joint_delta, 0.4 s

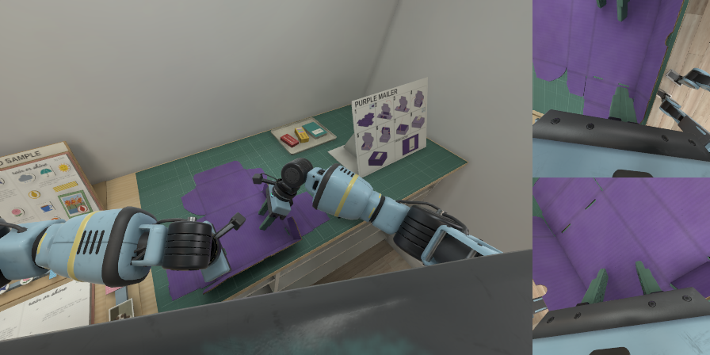R joints 57 24 -61 80 75 -73 -42, 462 -58 36, -9 48 -87, 99 -6 -14, 50. L joints 77 31 -96 127 43 -85 27, 339 67 106, 32 -11 -94, -91 -32 -27, 0. Torso joints 506. Base. Camera 107 -12 630, 66 -10 -74, -16 -99 0

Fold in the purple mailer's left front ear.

R491499477487529505246500 L481393365568424299688501 B500500500
